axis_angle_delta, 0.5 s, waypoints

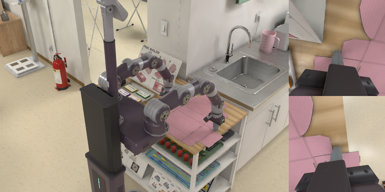R 589 -209 13, 9 -1 -100, 0 -100 1, 0. L 587 207 13, 8 0 -100, 0 -100 0, 0. Base. Camera -846 -1092 1393, 56 61 -57, 73 -68 -1

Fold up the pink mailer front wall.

right position: -2.8 0.0 0.3; rotation: 0.22 0.98 0.03 1.2
left position: -2.8 0.0 0.3; rotation: 0.04 0.98 0.18 0.3
base: 0.0 0.0 0.0
